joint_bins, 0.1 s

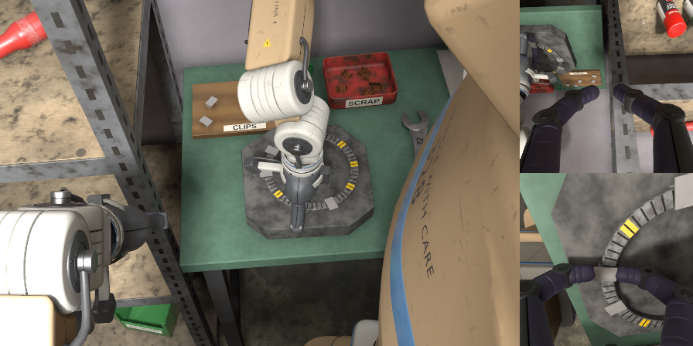R joints 76 27 -120 118 -64 -28 -92, 244 -226 35, 0 -4 -100, 0 -100 4, 18, tips 0 -18 130, 0 16 130. L joints 92 14 -83 94 -63 -1 5, 420 -32 290, 15 -54 -83, 97 26 0, 14, tips 0 15 146, 0 -15 147. Torso joints 644. Base. Camera 168 264 896, 15 -53 -83, -98 -19 -6

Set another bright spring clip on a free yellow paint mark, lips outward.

128 128 128 128 128 128 128 6 128 127 128 128 131 129 128 128 128 128 128 128 128 29 128 128 128 128 128 128 128 128 128 128
